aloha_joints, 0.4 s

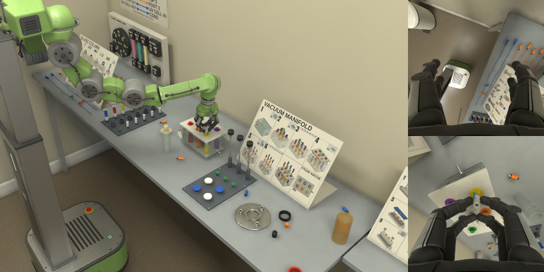R joints 30 23 37 41 145 129 -54, 565 -421 144, 7 18 -98, -94 35 0, 10, tips 18 -12 145, 18 15 146, -18 8 144, -18 -6 144. L joints 85 11 78 27 114 155 -133, 123 686 285, 0 0 -100, 95 32 0, 126, tips 18 74 147, 18 -74 147, -18 -74 147, -18 74 147. Torso joints 787. Base. Camera -418 -1652 1204, 51 64 -58, 78 -62 0
[1.488, 0.185, 1.360, 0.467, 1.983, 2.710, -2.317, 1.00, 0.018, 0.074, 0.147, 0.018, -0.074, 0.147, -0.018, -0.074, 0.147, -0.018, 0.074, 0.147, 0.526, 0.409, 0.649, 0.710, 2.533, 2.250, -0.936, 0.08, 0.018, -0.012, 0.145, 0.018, 0.015, 0.146, -0.018, 0.008, 0.144, -0.018, -0.006, 0.144, 0.787, 0.000, 0.000, 0.000]

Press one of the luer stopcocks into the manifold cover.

[1.490, 0.183, 1.360, 0.468, 1.985, 2.710, -2.318, 1.00, 0.018, 0.074, 0.147, 0.018, -0.074, 0.147, -0.018, -0.074, 0.147, -0.018, 0.074, 0.147, 0.528, 0.402, 0.665, 0.712, 2.526, 2.269, -0.948, 0.13, 0.018, -0.015, 0.145, 0.018, 0.018, 0.146, -0.018, 0.009, 0.144, -0.018, -0.009, 0.144, 0.787, 0.000, 0.000, 0.000]
